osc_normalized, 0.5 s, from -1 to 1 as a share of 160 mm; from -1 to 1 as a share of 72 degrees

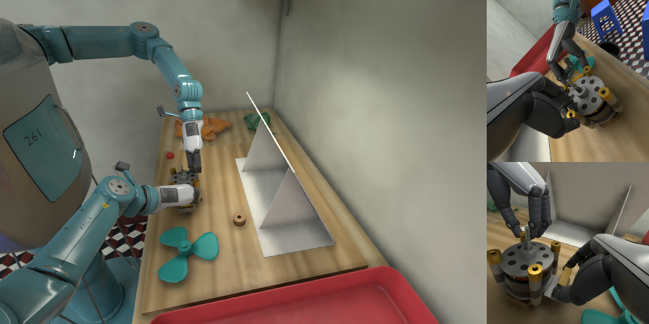R 420 -68 73, 9 54 -84, 100 -3 9, 18, tips 14 23 124, 16 68 125, 6 45 62. L 453 30 111, 1 0 -100, -8 100 0, 8, tips 14 -35 124, 23 -57 125, 6 -57 125. Base. Camera 482 -548 547, 16 79 -60, 98 -20 1

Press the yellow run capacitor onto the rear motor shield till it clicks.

[-0.008, -0.008, -0.014, 0.000, 0.000, 0.000, 0.94, 0.000, 0.000, 0.000, 0.000, 0.000, 0.000, 0.000, 0.000, 0.000, 0.000, 0.000, 0.000, 0.000, 0.000, 0.000, 1.00, 0.000, 0.000, 0.000, 0.000, 0.000, 0.000, 0.000, 0.000, 0.000, 0.000, 0.000, 0.000]
